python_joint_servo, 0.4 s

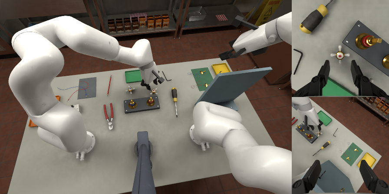R joints -23 -50 -11 141 24 79 -79, 336 -395 367, 40 38 -83, 71 -70 2, 89. L joints 26 21 22 118 14 44 -103, 367 -75 85, -23 -19 -96, -65 76 0, 52. Camera -96 -5 789, 47 -3 -88, -7 -100 0
right.servo_j([-0.394, -0.871, -0.193, 2.465, 0.426, 1.380, -1.384])
right.gripper.move(0.089)
left.servo_j([0.458, 0.363, 0.384, 2.062, 0.238, 0.772, -1.789])
left.gripper.move(0.052)

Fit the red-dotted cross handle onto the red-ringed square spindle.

left.servo_j([0.463, 0.377, 0.384, 2.066, 0.235, 0.750, -1.786])
left.gripper.move(0.033)
